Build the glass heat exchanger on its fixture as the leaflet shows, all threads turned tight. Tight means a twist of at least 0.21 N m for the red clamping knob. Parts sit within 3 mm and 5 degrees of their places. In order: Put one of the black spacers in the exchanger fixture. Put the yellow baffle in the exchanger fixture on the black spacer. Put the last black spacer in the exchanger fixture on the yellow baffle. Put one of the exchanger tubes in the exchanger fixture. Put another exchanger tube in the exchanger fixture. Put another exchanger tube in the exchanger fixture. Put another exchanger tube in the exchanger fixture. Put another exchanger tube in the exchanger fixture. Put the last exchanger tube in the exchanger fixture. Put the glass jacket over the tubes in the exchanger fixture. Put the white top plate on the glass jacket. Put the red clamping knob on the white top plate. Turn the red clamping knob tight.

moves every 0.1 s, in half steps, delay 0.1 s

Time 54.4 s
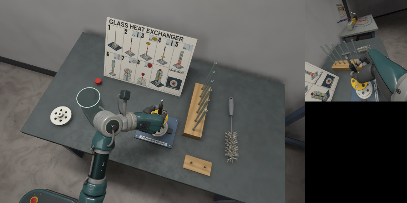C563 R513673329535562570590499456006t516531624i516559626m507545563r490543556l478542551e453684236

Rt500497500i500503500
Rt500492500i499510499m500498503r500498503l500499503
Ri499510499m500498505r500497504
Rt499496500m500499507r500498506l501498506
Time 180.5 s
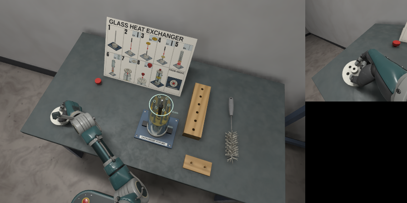C563 R401720342429570495493501600021t515521624i515572625m506543575r490540566l478539560e489699255

R498500499
Rt500505501i500495500
hold
Rt500505500i500494500
Rt500506500i500494500
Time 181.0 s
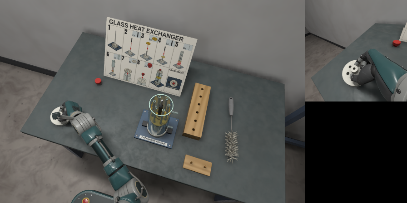C563 R401720342429570495493501600015t515526625i515568626m506543575r490540566l478539560e489699255

Rt500506500i500499500
hold
Rt500503499i500494499
Rt501507497i501487497m500500497r500501498l500500498
Rt501512496i502483495r500500497l501500497
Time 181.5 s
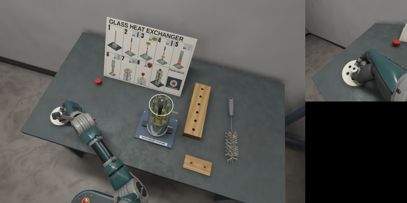C563 R401720342429570495493501600011t515529625i515567626m506543575r490540566l478539560e489699255

Rt502514496i503484495m500500497r500500497
Rt501515496m500500497r500500497l501501497
Rm500500497r500500497
Rm500500497r500500497l501500498
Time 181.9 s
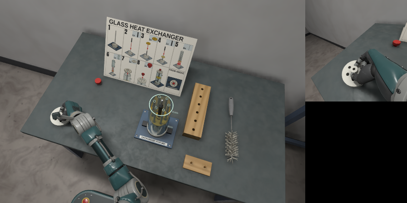C563 R401721342429570495493501600010t515529624i516564625m506544570r490540562l479540556e489699255

Rm500500497r500500497l500500498
hold
R498492499t502515496m500500497r500501497l500500498
R498478499
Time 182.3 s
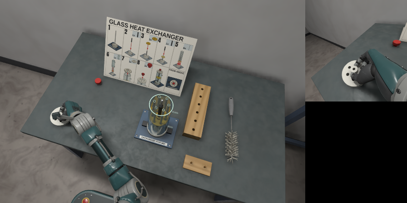C563 R401720342429570495493501600010t515529624i516564625m507544567r490540559l479540554e489699255

R500460500m500500497l500501498
R504446500
R516440498m500501498r500501499
R534444496500498500500
